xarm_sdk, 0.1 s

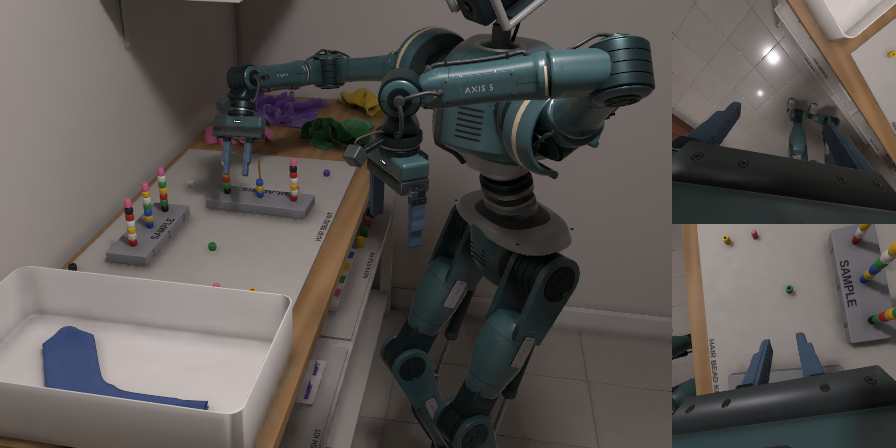R 503 -288 146, 27 42 -87, 84 -54 0, 33. L 428 311 278, 0 0 -100, 0 -100 0, 110. Base. Camera 942 1213 805, -37 -81 -46, -91 41 1
right.set_servo_cartesian([503.1, -287.9, 145.8, 179.9, -29.9, 57.5])
right.set_gripper_position(252)
left.set_servo_cartesian([427.6, 311.1, 277.8, -179.9, 0.0, 0.0])
left.set_gripper_position(850)
base.move(0.0, 0.0, 0.0)

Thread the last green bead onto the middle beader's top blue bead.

right.set_servo_cartesian([536.5, -253.2, 119.3, 179.6, -30.3, 58.5])
left.set_servo_cartesian([427.7, 311.2, 277.7, -180.0, 0.0, 0.0])
